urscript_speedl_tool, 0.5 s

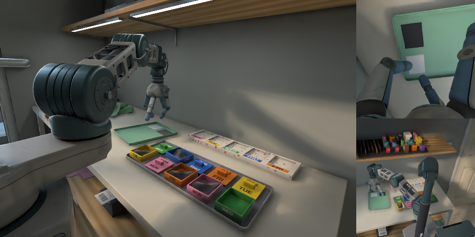R -94 251 895, 0 100 -1, -97 0 23, 27, tips 0 -23 158, 124 0 138, 0 23 157, -125 0 137. Base. Camera 1102, 1 28 96, 100 -5 0

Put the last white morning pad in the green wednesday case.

speedl(in_tool([-0.022, 0.017, 0.011, -0.01, 0.00, -0.07]), a=5)
rq_move(212)
set_thumb([0.000, 0.000, 0.000])
set_index([0.000, 0.000, 0.000])
set_middle([0.000, 0.000, 0.000])
set_ring([0.000, 0.000, 0.000])
set_base([0.000, 0.000, 0.000])
